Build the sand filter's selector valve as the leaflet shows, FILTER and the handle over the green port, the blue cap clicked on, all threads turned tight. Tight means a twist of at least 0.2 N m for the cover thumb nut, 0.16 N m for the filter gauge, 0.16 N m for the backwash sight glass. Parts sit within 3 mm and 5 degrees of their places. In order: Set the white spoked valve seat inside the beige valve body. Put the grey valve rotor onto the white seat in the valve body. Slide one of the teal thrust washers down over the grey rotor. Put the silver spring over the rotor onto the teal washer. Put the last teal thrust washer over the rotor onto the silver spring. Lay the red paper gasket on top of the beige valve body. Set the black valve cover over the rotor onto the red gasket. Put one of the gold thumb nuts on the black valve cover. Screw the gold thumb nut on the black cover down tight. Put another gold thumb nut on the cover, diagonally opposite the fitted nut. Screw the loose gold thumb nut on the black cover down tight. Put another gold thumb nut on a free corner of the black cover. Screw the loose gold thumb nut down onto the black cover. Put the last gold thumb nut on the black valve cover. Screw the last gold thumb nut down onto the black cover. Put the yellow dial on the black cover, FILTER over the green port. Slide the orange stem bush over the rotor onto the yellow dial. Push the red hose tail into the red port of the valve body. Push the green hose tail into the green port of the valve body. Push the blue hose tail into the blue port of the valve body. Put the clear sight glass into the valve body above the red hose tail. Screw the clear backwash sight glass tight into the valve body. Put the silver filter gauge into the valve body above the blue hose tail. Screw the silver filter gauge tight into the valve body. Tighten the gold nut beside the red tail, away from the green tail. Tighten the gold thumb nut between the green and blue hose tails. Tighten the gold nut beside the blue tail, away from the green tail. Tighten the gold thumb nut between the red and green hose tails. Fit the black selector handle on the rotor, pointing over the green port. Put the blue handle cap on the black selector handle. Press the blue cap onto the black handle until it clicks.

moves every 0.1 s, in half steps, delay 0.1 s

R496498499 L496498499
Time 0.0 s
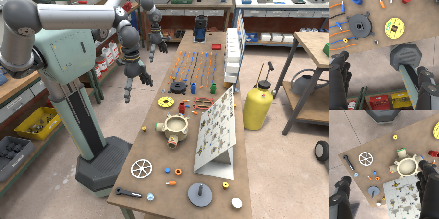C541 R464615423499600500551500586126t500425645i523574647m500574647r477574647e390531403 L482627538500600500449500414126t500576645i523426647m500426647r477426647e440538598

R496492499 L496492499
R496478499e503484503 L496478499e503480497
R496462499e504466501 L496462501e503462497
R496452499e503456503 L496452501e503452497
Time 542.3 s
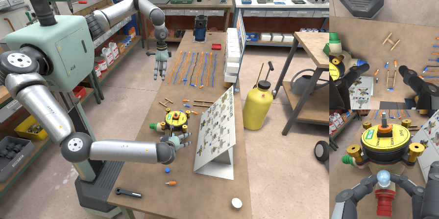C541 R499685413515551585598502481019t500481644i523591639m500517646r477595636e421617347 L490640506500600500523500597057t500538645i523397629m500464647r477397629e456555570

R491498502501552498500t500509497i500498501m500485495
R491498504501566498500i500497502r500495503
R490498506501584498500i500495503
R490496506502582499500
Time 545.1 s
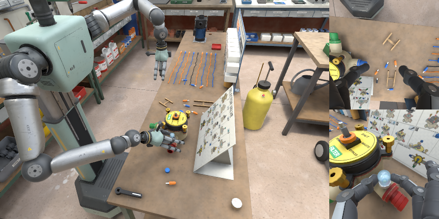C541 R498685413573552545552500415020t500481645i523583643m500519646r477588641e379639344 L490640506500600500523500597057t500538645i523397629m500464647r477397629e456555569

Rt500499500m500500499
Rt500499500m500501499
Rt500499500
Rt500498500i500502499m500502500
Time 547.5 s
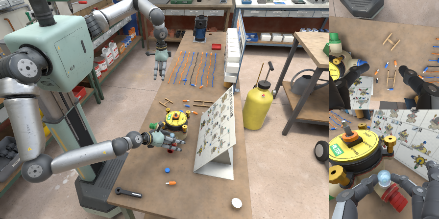C541 R498685413571552547555500417019t500481644i523583643m500518647r477584643e381638342 L490640506500600500523500597057t500538645i523397629m500464647r477397629e456555570

R501498498501482498500t500499500m500501500
R505500495501438498500t500499500
R506500491499414502500t500499500m500500499
R507498489499418504500t500498500
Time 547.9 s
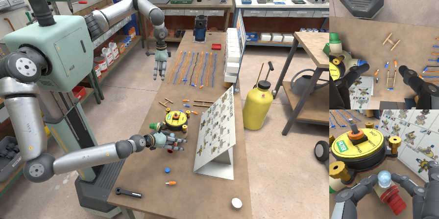C541 R498685413558551563574500433023t500479644i523586642m500520647r477588641e385636341 L490639506500600500523500597057t500538645i523397629m500464647r477397629e457555569

R506496493501426502500t500497500m500502500
R503496497501434502500t500503500i500516488m500494499r500513490
R502494499499442502500t500508498i500511492m500488497r500510492
R502492499500458500500t500512497i500502498m500483494r500505496e617424557
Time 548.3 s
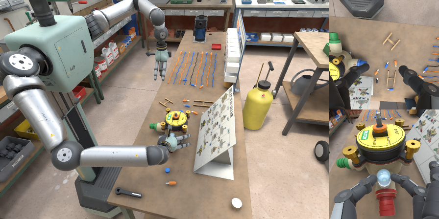C541 R499685413517550585598502479023t500478645i523592637m500519646r477593637e412623344 L490640506500600500523500597057t500538645i523397629m500464647r477397629e456555569

R501494498498478499500i500493504r500497502e568450534
R496496499498500499500t500510497i500493504m500485495r500493505
R491496502500526500500t500511496i500493504m500486495
R489496501500544500500i500495503r500493504
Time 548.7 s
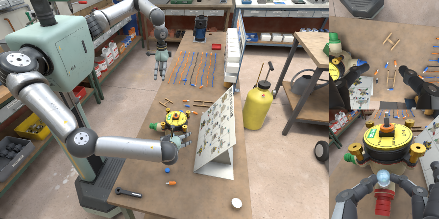C541 R499685413509551586599502488019t500480645i523589639m500517646r477593637e425614350 L490640507500600500523500597057t500538645i523397629m500464647r477397629e456555570

R489496501501550498500i500496503m500485494r500493504
R491496504501554498500t500509497i500496503r500493504
R490498506501568498500i500495503r500493504e381554481
R490496508501582498500i500494503r500493504
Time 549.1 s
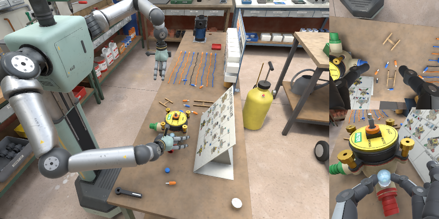C541 R498685413540552575588501452019t500481644i523584642m500518646r477585642e402627340 L490640506500600500523500597057t500538645i523397629m500464647r477397629e456555570

R490494508502578499500i500494503
R492496506502560499500m500485494e429552535
R495496503502538499500t500504499i500500501m500492498r500500499
Rt500499500i500503499m500499500r500503499
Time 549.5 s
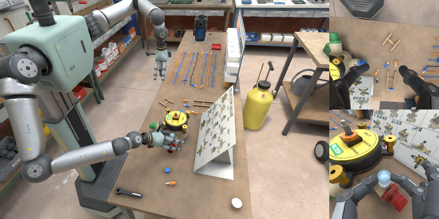C541 R498686413571552547555500417019t500481644i523578645m500518646r477579645e381638342 L490640506500600500523500597057t500538645i523397629m500464647r477397629e456555570

R502496499500478500500i500503498m500500499
R505498495498432499500t500499500m500500499r500502499
R506500491499414502500t500499500m500500499
R507500489501420502500t500498500m500501500
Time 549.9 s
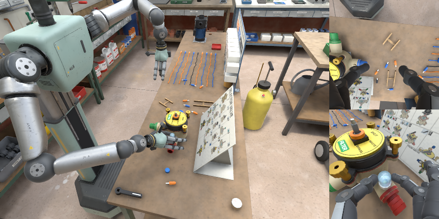C541 R498685413556551565575500434023t500479645i523581643m500520646r477582644e385636341 L490639506500600500523500597057t500538645i523397629m500464647r477397629e457555569

R506498493501426502500i500507496m500501500r500506496
R503498497499434502500i500521486r500521486
R502496499499444502500t500505499i500519488m500494499r500519487
R501496498499460502500t500509497i500508495m500488496r500508495e610426555
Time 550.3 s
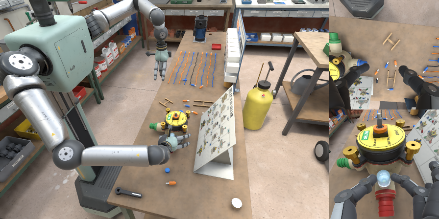C541 R499685413517550585598502480025t500478645i523593637m500520646r477593637e413622345 L490640506500600500523500597057t500538645i523397629m500464647r477397629e456555569

R501492496498480499500t500511497i500493505m500484495r500495503
R494496498498504499500i500494505r500494505
R490498499500530500500t500511496i500493505r500493505
R490498499500544500500i500493504r500493504
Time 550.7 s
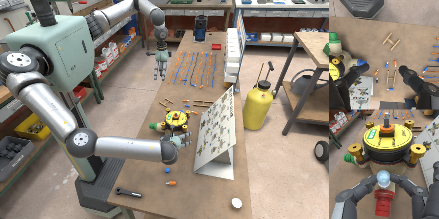C541 R499685413510551586599502488019t500480644i523594637m500517646r477594636e425614349 L490640507500600500523500597057t500538645i523397629m500464647r477397629e456555570

R490496499500550500500t500510497i500494504m500486495r500493504
R491498502500554500500i500493504m500485494r500493504e392550470
R490498506501570498500i500493504r500493504e377554480
R490498508501584498500i500495503r500493504
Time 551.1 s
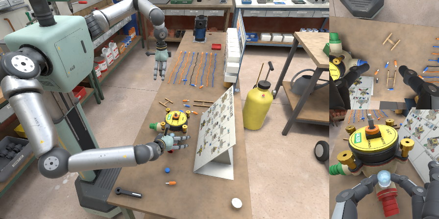C541 R499685413541552575588501452019t500481644i523586641m500517646r477586641e402627340 L490640506500600500523500597057t500538645i523397629m500464647r477397629e456555570

R488496505502578499500i500496502r500494503
R491496504502558499500t500508497m500487495e431550536
R495498503500534500500t500503499i500499500m500493498r500500499
R496496501500516500500t500499500i500502499m500499500r500503499
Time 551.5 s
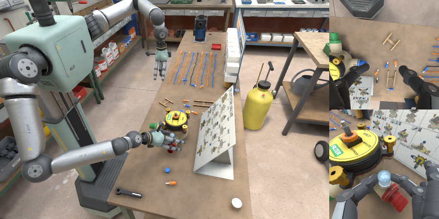C541 R498685414571552547555501416020t500481644i523581644m500518646r477579644e380638343 L490640506500600500523500597057t500538645i523397629m500464647r477397629e456555570

Ri500502499m500500499
Rt500499500m500500499
Rt500499500m500500499
R498500499t500498500m500501500
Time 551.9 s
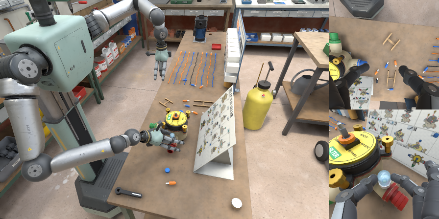C541 R498685413573552544551500414023t500479645i523582643m500520646r477583643e378640344 L490640506500600500523500597057t500538645i523397629m500464647r477397629e457555569

Rt500498500m500502500
R502502499500470500500
R506504493500428500500i500505497r500505497
R507502487500412500500i500507496r500507496
R505498487501420502500t500499500i500511493r500510494
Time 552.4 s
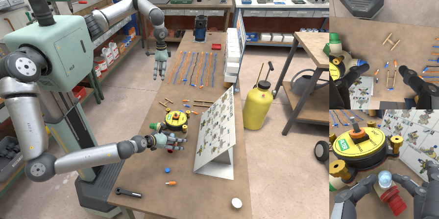C541 R498686413556551565576500435027t500477645i523584642m500522646r477584642e386636341 L490640506500600500523500597057t500538645i523397629m500464647r477397629e456555569

R504496493501428502500t500500501i500517488r500515489
R503494497499436502500t500504500m500497500r500514489
R502494501499444502500t500502500r500510492e642416558
R502492499499462502500m500500501
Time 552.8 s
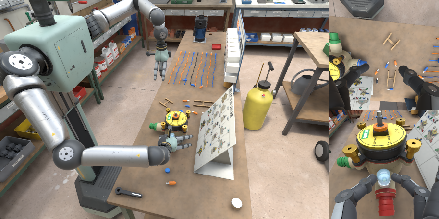C541 R499686413516550585598502480025t500478645i523601631m500521646r477600632e414622345 L490640506500600500523500597057t500538645i523397629m500464647r477397629e456555569

R503492495498482499500t500501500m500499500
R494498498498504499500t500506498i500499501m500493498r500499501e494500490
R489500501500528500500t500511497i500496504m500486495r500495504e428540452
R489500501500544500500t500512496i500492506m500485494r500492506
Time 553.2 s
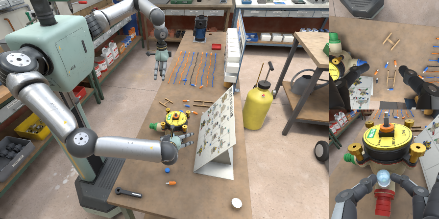C541 R499685413510551586599502487021t500479645i523602630m500518646r477602630e425614350 L490640507500600500523500597057t500538645i523397629m500464647r477397629e456555570

R492498500501550498500i500492506r500493506
R492498500501552498500t500510497i500494505m500484494r500494505
R491498504500568500500i500493504r500493505
R490498506501584498500i500493504
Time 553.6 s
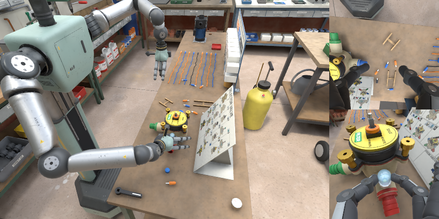C541 R498686413540552576588501452019t500481645i523594636m500518646r477595636e402627340 L490640506500600500523500597057t500538645i523397629m500464647r477397629e456555570

R490496506501580498500i500493504
R493496504502560499500t500509497i500494504m500486495r500495503
R496498501502538499500t500504499i500499501m500493498r500499501
Rt500499500i500503498m500499500r500502499
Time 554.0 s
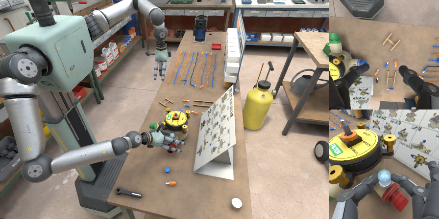C541 R498686414572552547554501416019t500482645i523586641m500519646r477588640e380638343 L490640506500600500523500597057t500538645i523397629m500464647r477397629e456555570

R501498496498478499500m500500499r500503498
R506498493498432499500i500503498m500500499
R506500491500412500500t500499499m500500499
R506500491501420502500t500498500m500501500
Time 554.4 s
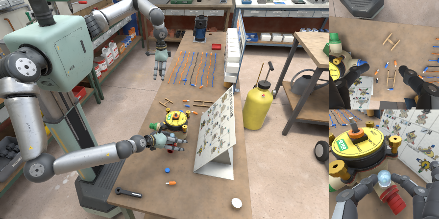C541 R498685413557551564575500433023t500479645i523589639m500520646r477590639e385636341 L490639506500600500523500597057t500538645i523397629m500464647r477397629e457555569

R506498493501426502500t500498499m500502500
R503496497499434502500t500500501i500513490m500498501r500513490
R502494499499442502500t500503499i500513491m500497499r500512491
R502494499499458502500t500508498i500507495m500490497r500506495e623426561
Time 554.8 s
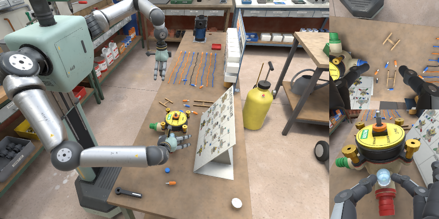C541 R499686413518550585598501479025t500478645i523594636m500520646r477596635e412623344 L490640506500600500523500597057t500538645i523397629m500464647r477397629e456555569

R503492497499478502500t500511496i500494504m500485494r500498502
R496496499498500499500t500511496i500494505m500486495r500494505
R489498501498526499500t500512496i500494505r500494505e431540455
R487498501500544500500i500493504r500494505e391560441
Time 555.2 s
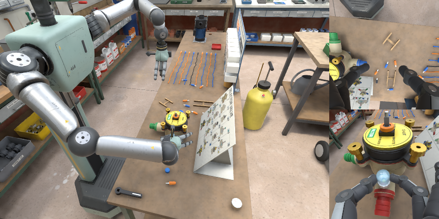C541 R499685413509551586599502489019t500479644i523595636m500517645r477597634e426614351 L490640507500600500523500597057t500538645i523397629m500464647r477397629e456555570

R490496499501550498500t500510497i500493504r500494504
R491496502501552498500i500493504m500485495
R491498504500566500500i500493504r500497502
R490498508501582498500i500493504r500495503
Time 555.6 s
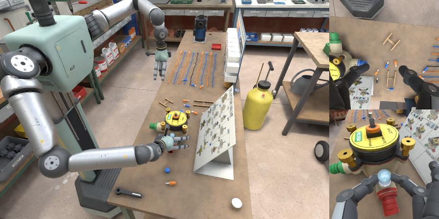C541 R498686413539552576588501453019t500481644i523587640m500518646r477590639e402626340 L490640506500600500523500597057t500538645i523397629m500464647r477397629e456555570

R490496506502582499500i500493504r500495503
R493496504502564499500i500494503
R495498503502540499500t500504498i500499501m500492497r500501500
Rt500500499i500503498m500499500r500503498
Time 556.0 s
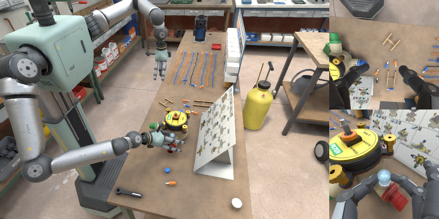C541 R498686413572552547554500416019t500481644i523579645m500518646r477585642e380638343 L490640506500600500523500597057t500538645i523397629m500464647r477397629e456555570

R501496498501482498500t500499500m500501500
R505498495498436499500
R506500491499414502500t500499500m500500499
R505500489501418502500t500499500m500500499
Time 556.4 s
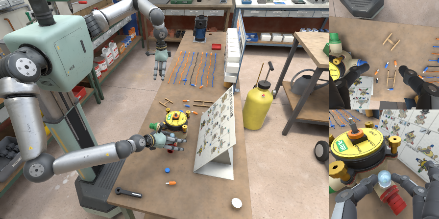C541 R498685413558551563574500432023t500479644i523583642m500520647r477588640e384636341 L490639506500600500523500597057t500538645i523397629m500464647r477397629e457555569

R504498493501426502500t500498500m500501500
R503496497499434502500i500520487m500498500r500514489
R502496499499442502500t500503499i500518488m500495499r500513490
R502494499499456502500t500508498i500510493m500489497r500506495e625424561
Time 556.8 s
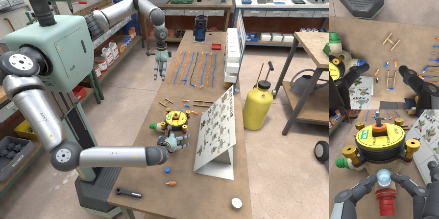C541 R499686413519550584597501478024t500478645i523592638m500520646r477594636e411623344 L490640506500600500523500597057t500538645i523397629m500464647r477397629e456555569

R503492497498476501500t500511497i500495504m500485495r500494504
R496496499498498499500i500494505m500486495r500494505
R489498501500524500500t500511496i500493505m500487495r500493505
R487498501500542500500i500493504r500493504e397560444
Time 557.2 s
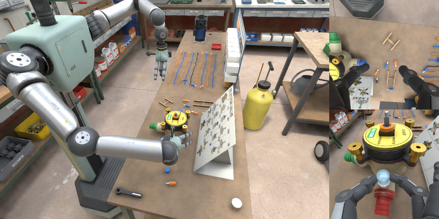C541 R499685413509551586599502489019t500480644i523594637m500517646r477594636e426614351 L490640507500600500523500597057t500538645i523397629m500464647r477397629e456555570

R489498501500548500500t500510497i500493504m500486495r500493504
R491498502501552498500i500493504r500493504
R491498504501564498500i500493504m500484494r500494503
R490498508501582498500i500493504r500494503
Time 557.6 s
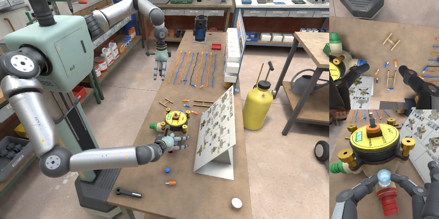C541 R498686413539552576589501454019t500481644i523586641m500518646r477586641e403626341 L490640506500600500523500597057t500538645i523397629m500464647r477397629e456555570

R490496508502582499500i500494503r500495503
R490496506502566499500
R495498503502544501500t500505499i500499500m500491497r500499501
Rt500501500i500502499m500499500r500502499
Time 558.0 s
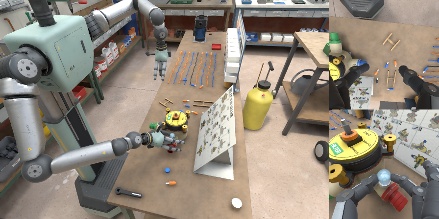C541 R498686413571552547555501416019t500481644i523579645m500518646r477581644e380638343 L490640506500600500523500597057t500538645i523397629m500464647r477397629e456555570

R498496499501508498500t500499500i500503499m500501500
R498498499
R498498499500500500500t500499499m500501499r500501499
hold
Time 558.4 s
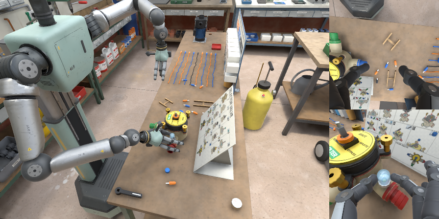C541 R498686413574552543550501413023t500479645i523582643m500520647r477582643e377641345 L490640506500600500523500597057t500538645i523397629m500464647r477397629e457555569

Rt500498500m500502500
R500500500500482500500
R505500497500442500500t500499500m500501500
R508498492500416500500i500503498m500501500r500503499
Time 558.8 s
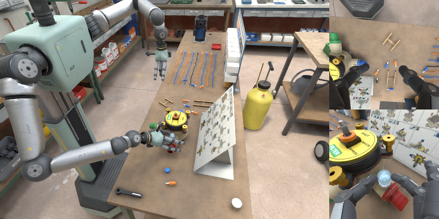C541 R498686414569552551559500419026t500478644i523582644m500521646r477583642e379640344 L490640506500600500523500597057t500538645i523397629m500464647r477397629e457555569

R507496487499416502500i500505497r500505498
R504498493499426502500i500512493r500510494
R503496497499432502500t500501500i500519487m500498500r500517488
R502494499499440502500t500500501m500499500
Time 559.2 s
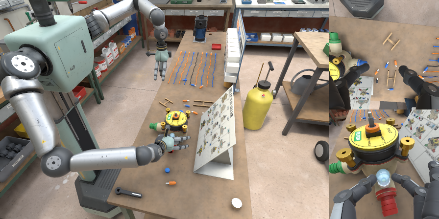C541 R499686413530551581594501465027t500477644i523590639m500522646r477589639e403628342 L490640506500600500523500597057t500538645i523397629m500464647r477397629e457555569

R502492499499452502500t500503499i500508494m500494498r500509494e633418561
R503494497499472502500t500502500i500504496m500498500r500504496e587438547
R501496496500492500500t500501500r500502499
R491500502500516500500t500505499i500499500m500495499r500499501
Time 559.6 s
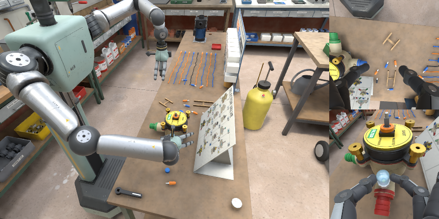C541 R500685413505550586600502493023t500478645i523601631m500518646r477601630e427613351 L490640506500600500523500597057t500538645i523397629m500464647r477397629e456555570

R487500501498536499500t500509497i500494505m500488496r500495504
R488498499498548499500t500510497m500486495r500494505
R492496500501550498500t500509497i500494505m500484494r500494505
R491498502501560498500i500494505r500494505e385554474
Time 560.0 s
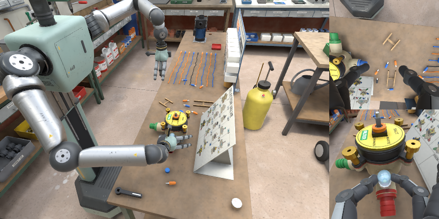C541 R499685413527552581594502467020t500481644i523597634m500519646r477597633e411623343 L490640506500600500523500597057t500538645i523397629m500464647r477397629e456555570

R490498506501576498500i500493505r500493505e373558488
R488496505501584498500i500493504r500493505e379562512
R491496504502570499500i500493504r500493504e409558532
R493496502502550499500t500506498i500497502m500489496r500496502e444542533
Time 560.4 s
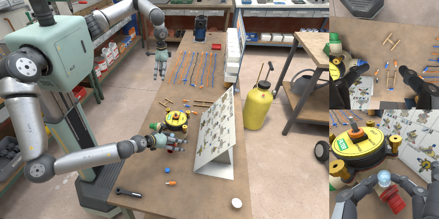C541 R498686413565552555565500424019t500481644i523589639m500518646r477590639e386635340 L490640506500600500523500597057t500538645i523397629m500464647r477397629e456555570

R496498501501526498500t500501500i500502499m500496499r500501499
R498498499500510500500t500499500i500504498m500500499r500505497
Rt500499500i500504498m500501500
Rt500499500
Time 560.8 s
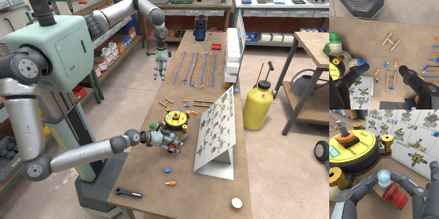C541 R498686413573552544552500414022t500480644i523590639m500519646r477590638e378640345 L490640506500600500523500597057t500538645i523397629m500464647r477397629e456555569

Rt500499500m500501500
Rt500499500m500502500
R500498500501490498500t500499500i500501499
R504500499501452498500m500501500
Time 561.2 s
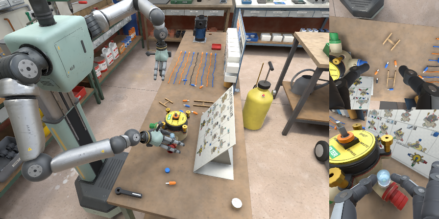C541 R498685413573552545552501415024t500478644i523592638m500520646r477592637e378640345 L490640506500600500523500597057t500538645i523397629m500464647r477397629e457555569

R505500495500418500500t500499500i500504497m500501500r500503498
R505498489499416502500i500508494r500505497
R504498491501426502500t500499500i500507495m500501500r500507495
R505496495501430502500t500500501i500509492m500499500r500508493
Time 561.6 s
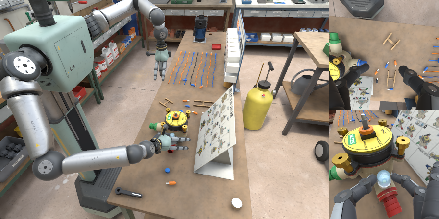C541 R499686413541551575588501452026t500477644i523595636m500521646r477596635e395632341 L490640506500600500523500597057t500538645i523397629m500464647r477397629e457555569

R502494499499440502500t500504500m500495500
R502494499499450502500m500495500e635416560
R501494496498468501500t500505500m500495500
Rt500503499m500494498r500503497
